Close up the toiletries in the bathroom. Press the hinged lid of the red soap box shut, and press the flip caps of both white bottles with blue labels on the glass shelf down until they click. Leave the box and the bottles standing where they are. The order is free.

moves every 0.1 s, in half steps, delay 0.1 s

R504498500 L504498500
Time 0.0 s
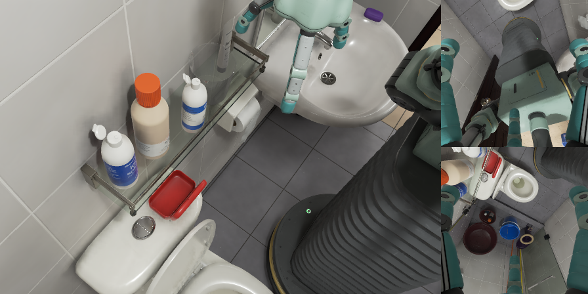C562 R537610350500600500581500441142t500418647i571541647m429541647e600581338 L610610305500600500419500559142t500582647i571459647m429459647e671580288

Rt500508503i497498502m503498502
Rt500537510i482491507m517490507
Rt500569507i462482510m536479510
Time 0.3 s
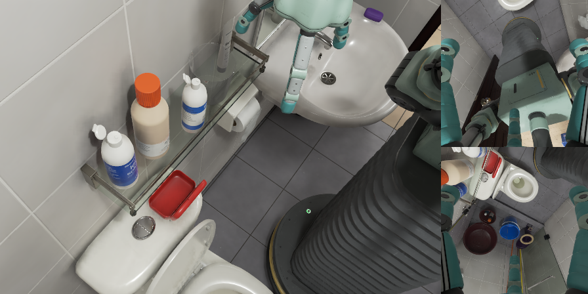C562 R537610350500600500581500441142t500419647i570541647m430541647e600581338 L610610305500600500419500559142t500582647i571459647m429459647e671580287

Rt500592489i451476507m547472507
Rt500579476i457479502m543475502
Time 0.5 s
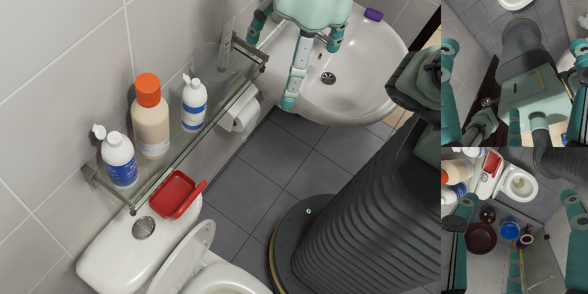C562 R537610350500600500581500441104t500452656i556534653m443533653e600581338 L610610305500600500419500559142t500582647i571459647m429459647e671580288

Rt500547478m527484499
Rt500518488i494498500m505497500
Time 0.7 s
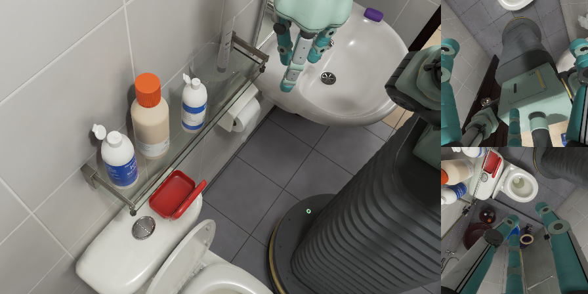C562 R537610350500600500581500441035t500511645i526519657m472516657e600581338 L610610305500600500419500559142t500582647i571459647m429459647e671580288

Rt500505496i497498499m502499499
Rt500494503i493494491m506496492
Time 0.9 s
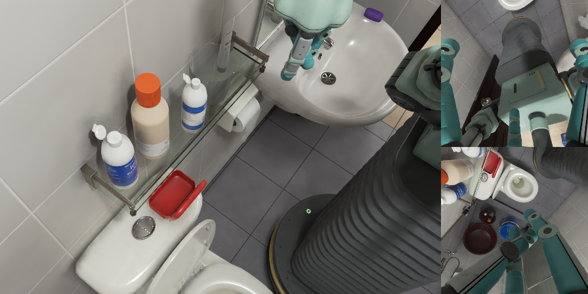C562 R537610350500600500581500441031t500529634i516514656m482510656e600581338 L610610305500600500419500559142t500582647i571459647m429459647e671580288

Rt500482510i494493474m507496474
Rt500475512i499495458m504498458
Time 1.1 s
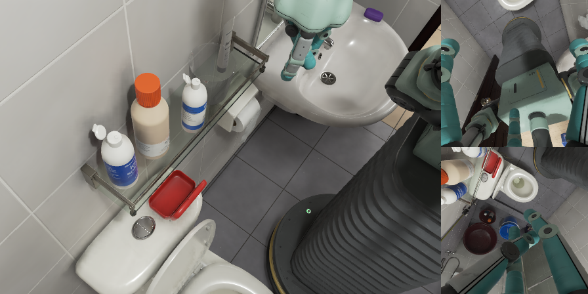C562 R537610350500600500581500441028t500529634i514513654m484509654e600581338 L610610305500600500419500559142t500582647i571459647m429459647e671580288

Rt500480509i506500463m494504462
Rt500484508i505504477
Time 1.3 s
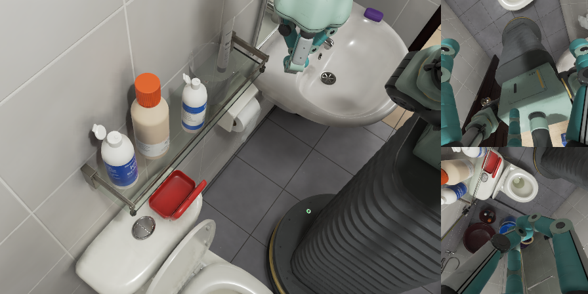C562 R537610350500600500581500441014t500521637i511505635m489504634e600581338 L610610305500600500419500559142t500582647i571459647m429459647e671580288

Rt500490505i502504488m498503490
Rt500493502i503502496m498502497
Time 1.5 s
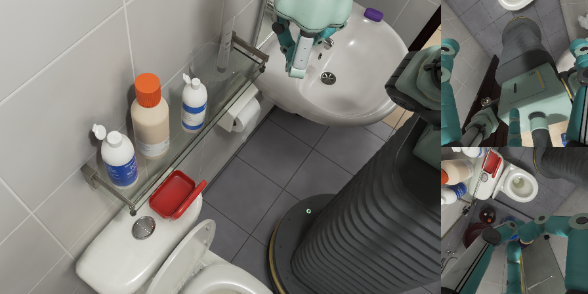C562 R537610350500600500581500441010t500506645i514507613m485508612e600581338 L610610305500600500419500559142t500582647i571459647m429459647e671580288

Rt500495501m499501498
R494504499503500504500 L519498490
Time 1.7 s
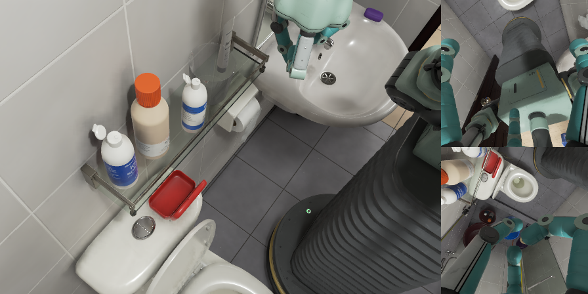C562 R537610350500600500581500441011t500504646i516509610m484509610e600581338 L610610305500600500419500559142t500582647i571459647m429459647e671580288

R479514493506500510500 L543498476
R455534487513500518500 L568498455
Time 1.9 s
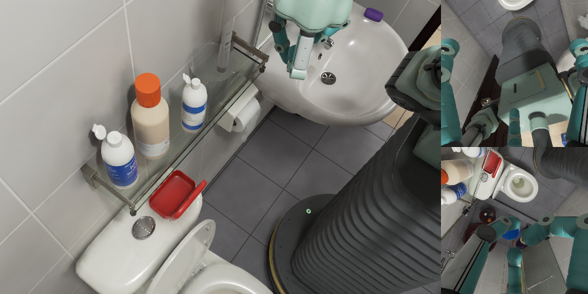C562 R537610350500600500581500441009t500500646i516509609m484509609e600581338 L610610305500600500419500559142t500582647i571459647m429459647e672580287

R431552476518500526500 L588498439
R413566471523500533500 L599498431
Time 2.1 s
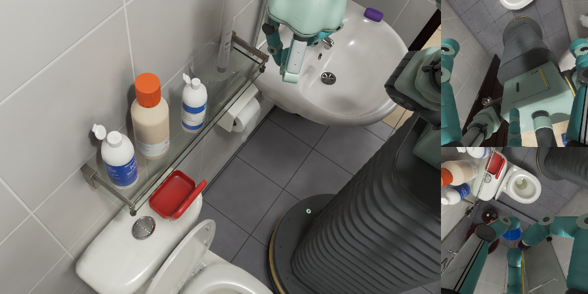C562 R534612350497600502581504441009t500500646i516509609m483510608e598583334 L613610303500600500419500559142t500582647i571459647m429459647e675580284

R402572467525500537500 L603500429
R398576469527500538500 L600500434
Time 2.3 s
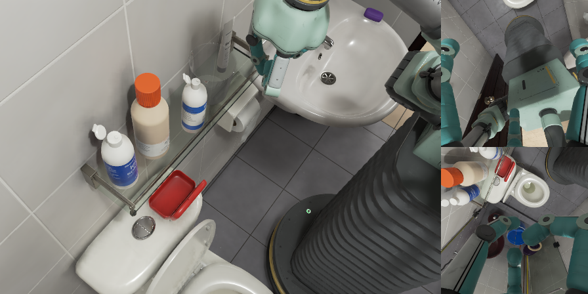C562 R528617348489599508580513442010t500500646i516509609m483510608e595589327 L620610297500600500419500559142t500582647i571459647m429459647e682580279

R396576473527500538500 L594498440
R396578473526500539500 L582498449
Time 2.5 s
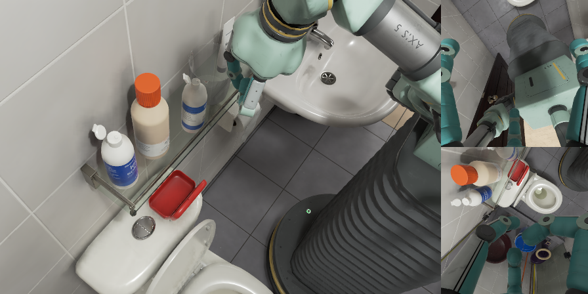C562 R519623345480597515578525443010t500500646i516509609m483510608e591597320 L628610291500600500419500559142t500582647i571459647m429459647e690580275

R395578472526500539500 L567498461
R395580472526500539500 L547498473
